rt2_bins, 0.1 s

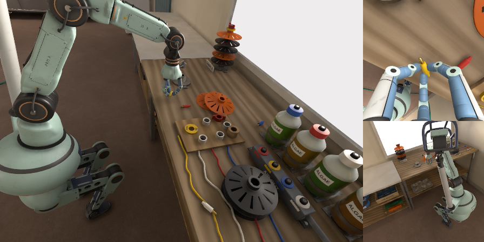R 494 -158 837, 0 -1 -100, -28 -96 1, 15, tips 0 -15 145, 14 9 145, -13 8 145. Base. Camera 42 -738 1324, 51 53 -67, 78 -62 10

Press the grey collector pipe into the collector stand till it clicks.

0 128 128 127 128 128 128 255 128 128 128 128 128 128 128 128 128 128 128 128
